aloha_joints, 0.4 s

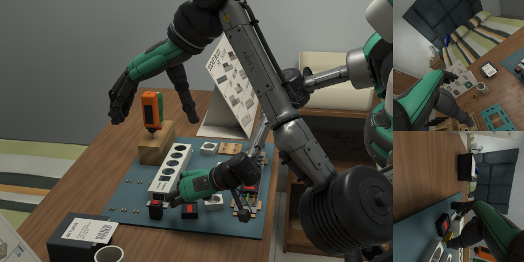R joints 71 16 -96 91 12 -89 44, 533 -29 63, 32 -63 -70, 89 45 1, 71, tips 15 4 126, 24 89 125, 6 90 125, -10 40 66, -21 40 59. L joints 93 57 -44 98 72 -105 31, 496 299 462, 0 -1 -100, -100 0 0, 96, tips 15 12 123, 21 -106 124, 4 -106 125, -13 -107 122, -28 -104 102. Torso joints 299. Base. Camera 286 948 775, 20 -87 -45, -98 -20 -3
[1.632, 0.989, -0.761, 1.712, 1.255, -1.835, 0.542, 1.00, 0.015, 0.012, 0.123, 0.021, -0.106, 0.124, 0.004, -0.106, 0.125, -0.013, -0.107, 0.122, -0.028, -0.104, 0.102, 1.245, 0.271, -1.683, 1.595, 0.203, -1.546, 0.762, 0.74, 0.015, 0.004, 0.126, 0.024, 0.089, 0.125, 0.006, 0.090, 0.125, -0.010, 0.040, 0.066, -0.021, 0.040, 0.059, 0.299, 0.000, 0.000, 0.000]

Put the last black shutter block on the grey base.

[1.632, 0.989, -0.762, 1.712, 1.254, -1.835, 0.541, 1.00, 0.015, 0.012, 0.123, 0.021, -0.106, 0.124, 0.004, -0.106, 0.125, -0.013, -0.107, 0.122, -0.028, -0.104, 0.102, 1.280, 0.581, -1.631, 1.785, 0.444, -0.991, 0.474, 0.62, 0.015, 0.010, 0.125, 0.024, 0.080, 0.125, 0.006, 0.081, 0.124, -0.010, 0.040, 0.065, -0.021, 0.040, 0.058, 0.299, 0.000, 0.000, 0.000]
